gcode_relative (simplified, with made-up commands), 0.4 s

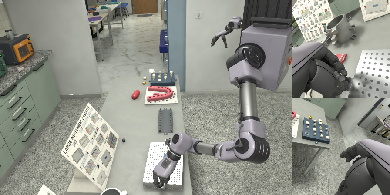R 488 -630 332, 0 0 -100, 100 0 0, 96, tips 15 -12 123, 26 105 124, 5 106 125, -16 106 122, -40 102 103. L 234 560 61, 1 6 -100, -26 -96 -7, 10, tips 15 -34 124, 21 -58 126, 5 -61 125, -12 -43 56, -28 -39 51. Base. Camera -224 1136 946, 57 -65 -50, -78 -62 -8

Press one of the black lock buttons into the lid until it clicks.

T2 G91 G1 X0.1 Y0.0 Z-7.1 A0.0 B0.0 C0.0 S0.0
